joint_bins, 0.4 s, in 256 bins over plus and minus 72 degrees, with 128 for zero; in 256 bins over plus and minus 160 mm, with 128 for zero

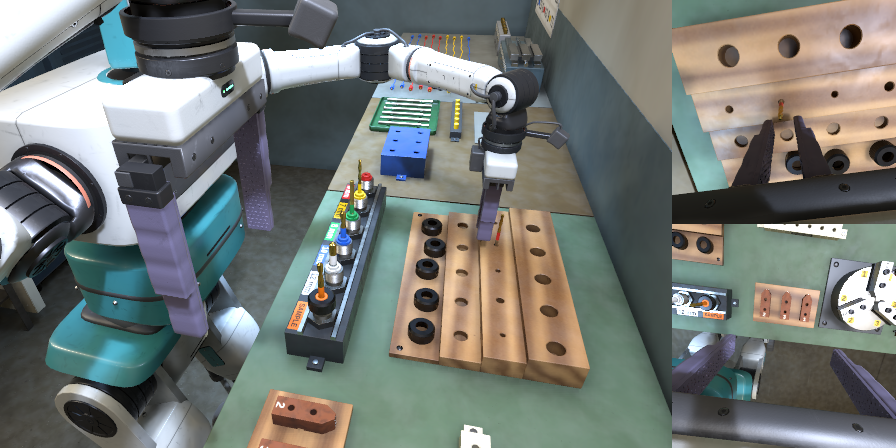R joints 140 57 -94 112 -48 113 -117, 307 -256 328, 0 0 -100, 0 -100 0, 128. L joints 92 35 -90 75 -88 91 -139, 556 225 70, -1 0 -100, 3 -100 0, 27. Torso joints 339. Base. Camera 479 -535 581, -22 79 -57, 97 25 -2

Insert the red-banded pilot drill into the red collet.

128 128 128 128 128 128 128 255 127 121 128 113 127 127 120 54 128 128 128 128
